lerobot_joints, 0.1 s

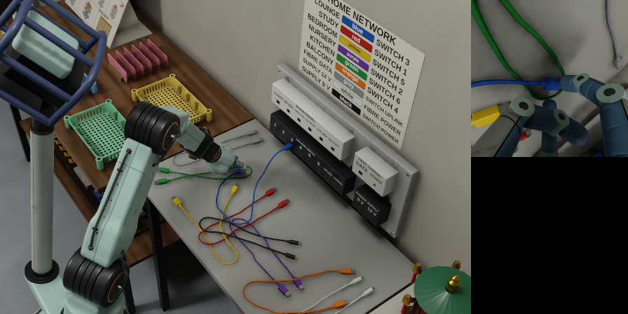R joints -30 24 108 -81 18 96, 532 252 25, 57 7 -82, 81 10 58, 31, tips 0 29 102, 19 11 146, -18 10 146. Torso joints 114. Base. Camera -269 -919 1465, 40 59 -70, 83 -56 1
{"j1.pos": -29.9, "j2.pos": 24.2, "j3.pos": 108.4, "j4.pos": -81.4, "j5.pos": 17.7, "j6.pos": 95.8, "grip.pos": 22, "thumb_x.pos": 0.0, "thumb_y.pos": 28.6, "thumb_z.pos": 101.8, "index_x.pos": 18.5, "index_y.pos": 10.7, "index_z.pos": 146.4, "middle_x.pos": -18.1, "middle_y.pos": 10.5, "middle_z.pos": 146.5, "t1.pos": 114.0, "forward.pos": 0.0, "left.pos": 0.0, "turn_left.pos": 0.0}

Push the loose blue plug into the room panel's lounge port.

{"j1.pos": -29.4, "j2.pos": 25.6, "j3.pos": 108.7, "j4.pos": -87.5, "j5.pos": 16.9, "j6.pos": 101.4, "grip.pos": 22, "thumb_x.pos": 0.0, "thumb_y.pos": 28.5, "thumb_z.pos": 102.2, "index_x.pos": 18.9, "index_y.pos": 10.4, "index_z.pos": 146.2, "middle_x.pos": -17.9, "middle_y.pos": 10.4, "middle_z.pos": 146.3, "t1.pos": 114.0, "forward.pos": 0.1, "left.pos": 0.0, "turn_left.pos": 0.0}
